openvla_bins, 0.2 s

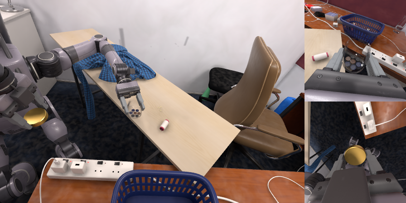R -344 38 430, -6 60 80, -21 78 -60, 59. L -73 32 623, 37 86 -35, -89 22 -39, 60. Camera 1333, 12 -72 -68

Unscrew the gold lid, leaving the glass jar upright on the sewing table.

131 128 130 133 136 133 133 162 119 146 131 108 108 137
